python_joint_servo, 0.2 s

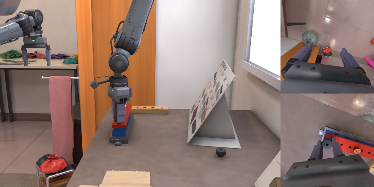R joints 20 98 -94 123 -17 -24 165, 103 -459 97, 0 0 -100, 93 37 0, 33. L joints 26 -13 -43 86 21 -115 24, 457 -76 249, 0 0 -100, 0 100 0, 94. Torso joints 559. Base. Camera -973 -480 466, 97 -5 -25, -5 -100 0
right.servo_j([0.341, 1.705, -1.638, 2.151, -0.303, -0.427, 2.882])
right.gripper.move(0.033)
left.servo_j([0.459, -0.224, -0.747, 1.500, 0.373, -2.011, 0.421])
left.gripper.move(0.094)
torso.move(0.559)
base.move(0.000, 0.000, 0.000)

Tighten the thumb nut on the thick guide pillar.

right.servo_j([0.333, 1.707, -1.638, 2.152, -0.289, -0.427, 2.854])
right.gripper.move(0.048)
